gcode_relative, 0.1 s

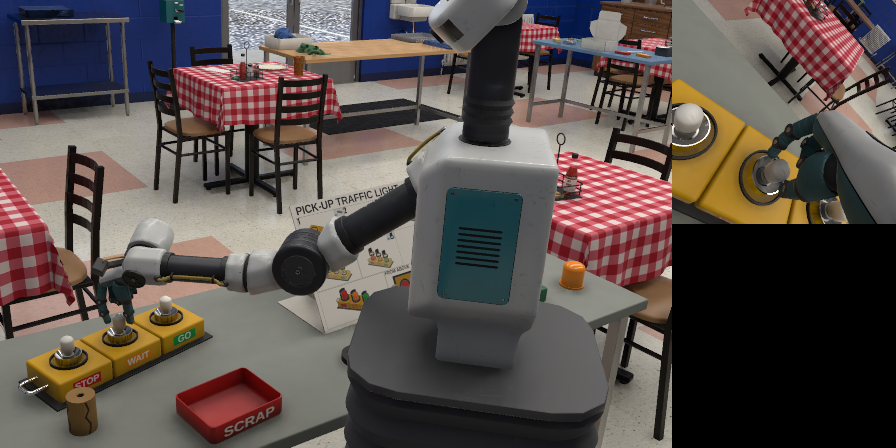R 674 -263 99, 0 0 -100, 87 -50 0, 8, tips -1 30 125, 30 62 126, 7 45 70, -10 42 62, -21 41 56. Base. Camera 20 985 854, 16 -92 -37, -98 -18 4

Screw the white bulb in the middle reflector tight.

G91 G1 X0.0 Y0.0 Z0.0 A0.0 B0.0 C0.0 S0.0
M100 (thumb) 4.3 4.9 -0.2
M100 (index) -2.9 -5.0 -1.2
